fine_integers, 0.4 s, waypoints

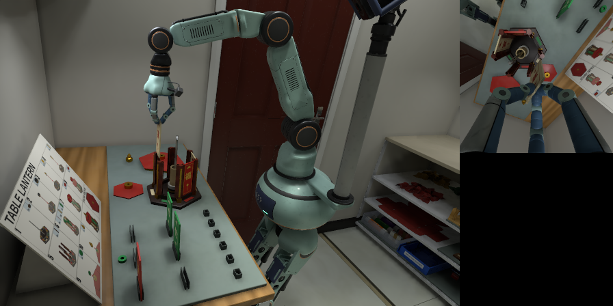R 494 -103 308, 0 0 -100, 100 -1 0, 0, tips 0 -10 146, 5 4 145, -6 4 145. Base. Camera 664 823 626, -40 -82 -40, -92 38 13
49417,-10317,30766,22327,22074,14,0,0,-1027,14560,474,396,14527,-601,411,14472,0,0,0

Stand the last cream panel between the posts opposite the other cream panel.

49636,-10351,29738,22398,22144,-100,1220,0,766,13551,-1626,-904,12827,1383,-826,12990,2,-19,0
